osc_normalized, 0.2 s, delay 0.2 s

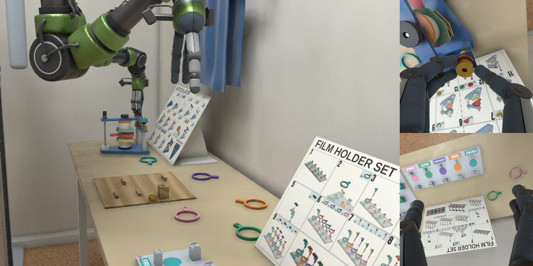R 301 -469 402, 0 1 -100, 14 99 1, 126, tips 0 -75 146, 12 74 147, -12 74 147. L 447 599 166, -1 -2 -100, 45 89 -3, 25, tips 0 21 144, 12 -22 146, -12 -21 146. Base. Camera 36 -1241 481, 35 91 -22, 94 -35 3

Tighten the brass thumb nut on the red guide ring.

[0.000, 0.000, 0.000, 0.000, 0.000, 0.000, -1.00, 0.000, 0.000, 0.000, 0.000, 0.000, 0.000, 0.000, 0.000, 0.000, -0.003, 0.010, 0.015, -0.002, -0.001, 0.483, 0.50, 0.000, 0.000, 0.000, 0.000, 0.000, 0.000, 0.000, 0.000, 0.000, 0.000, 0.000, 0.000]
